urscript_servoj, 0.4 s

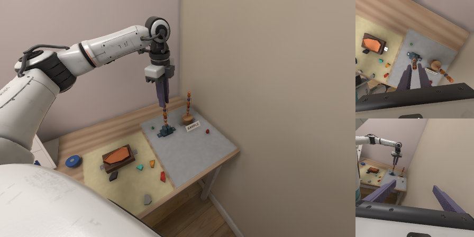R joints -5 70 82 120 -49 94 -17, 279 -335 488, 67 66 -34, 74 -62 26, 128. L joints 94 48 -81 84 -89 102 128, 522 302 195, 1 0 -100, 100 4 1, 22. Torso joints 348. Base. Head 28 43. Camera 143 38 521, 65 34 -68, 46 -89 0
servoj([-0.0850, 1.2289, 1.4392, 2.0952, -0.8592, 1.6487, -0.2909]) # right
rq_move(0) # right
servoj([1.6371, 0.8379, -1.4052, 1.4583, -1.5511, 1.7832, 2.2419]) # left
rq_move(211) # left
set_torso([0.348])
set_base([0.000, 0.000, 0.0000])
set_head([0.4819, 0.7435])

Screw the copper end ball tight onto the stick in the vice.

servoj([1.6325, 0.8350, -1.3972, 1.4570, -1.5562, 1.7889, 2.8923]) # left
